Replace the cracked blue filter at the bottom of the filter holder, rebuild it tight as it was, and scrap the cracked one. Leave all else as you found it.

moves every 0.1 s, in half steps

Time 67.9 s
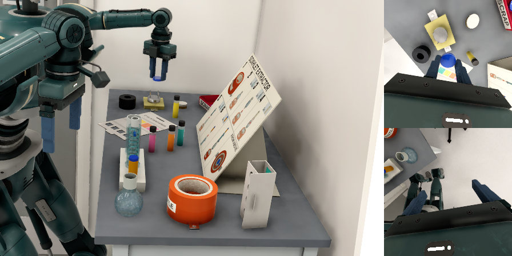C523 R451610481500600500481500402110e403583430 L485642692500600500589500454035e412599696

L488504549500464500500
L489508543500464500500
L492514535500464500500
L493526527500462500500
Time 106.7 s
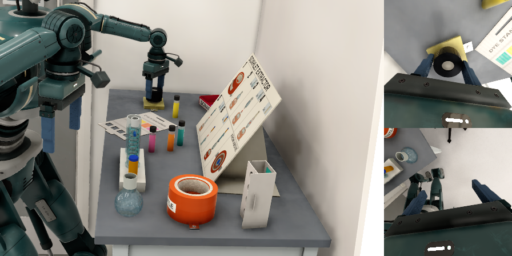C523 R451610481500600500481500402110e403583430 L482662702500600500453500412071e409595696

hold
L500498500
L500488500
L500476500
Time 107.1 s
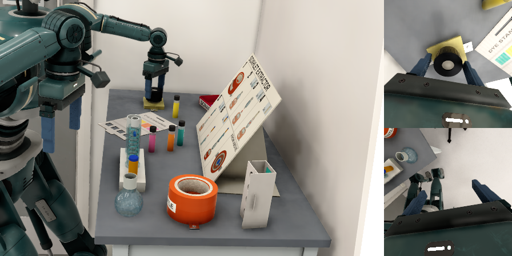C523 R451610481500600500481500402110e403583430 L482661702500600501454500411076e409595696

L500460500
L500446500
L498432498e494500499
L495424495e494502499
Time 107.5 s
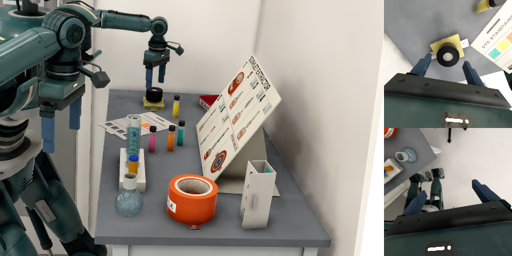C523 R451610481500600500481500402110e403583430 L482650702500600501454501411076e408594695

L489428482e490502498
L482442473e490504496
L480470472e489504496
L486492477498500500500e489500496
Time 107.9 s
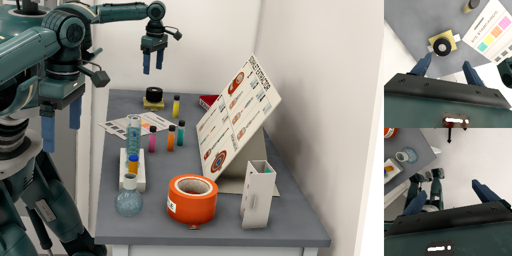C523 R451610481500600500481500402110e403583430 L479638698500600501454501411076e406595695

L492500488
hold
hold
hold
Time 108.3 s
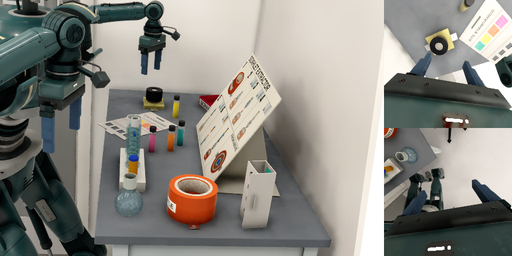C523 R451610481500600500481500402110e403583430 L478638696500600500454500411076e404595694

hold
hold
hold
hold
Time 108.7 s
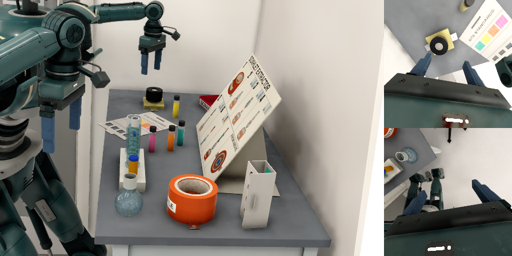C523 R451610481500600500481500402110e403583430 L478638696500600500454500411076e404595694

hold
hold
hold
hold
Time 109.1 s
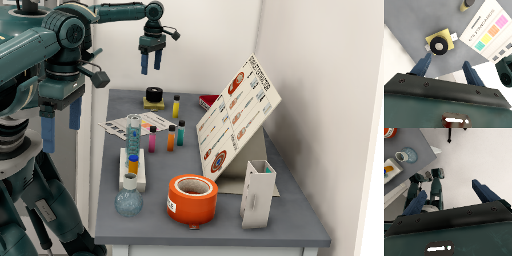C523 R451610481500600500481500402110e403583430 L478638696500600500454500411076e404595694

done
